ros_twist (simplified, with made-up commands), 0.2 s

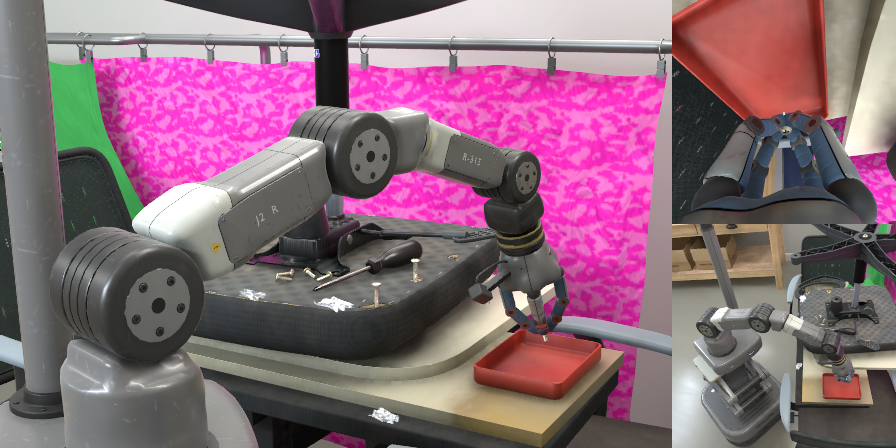R 558 287 76, 32 17 -93, 31 91 27, 0, tips 0 -5 123, 7 0 123, 0 9 124, -7 0 123. Camera 4 -882 533, 22 94 -24, 97 -24 -2

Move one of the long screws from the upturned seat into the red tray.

twist: {linear: {x: 0.032, y: -0.022, z: -0.106}, angular: {x: 0.01, y: -0.07, z: 0.03}}
gripper: {position: 0.001}
thumb: {thumb_x: 0.000, thumb_y: 0.000, thumb_z: 0.000}
index: {index_x: -0.001, index_y: 0.005, index_z: 0.003}
middle: {middle_x: 0.000, middle_y: 0.000, middle_z: 0.000}
ring: {ring_x: -0.001, ring_y: 0.005, ring_z: 0.001}
